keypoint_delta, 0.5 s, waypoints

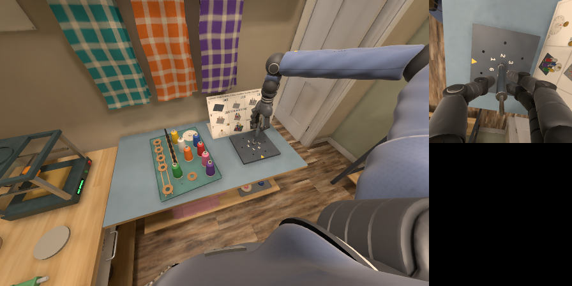R 271 579 672, 0 100 -1, -40 1 91, 21, tips 0 -23 177, 15 22 179, -15 20 178. Base. Camera 764, 0 73 68, 100 0 0

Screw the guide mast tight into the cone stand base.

R502500501514501520485500483t500501500i500498500m500499500 B500500500
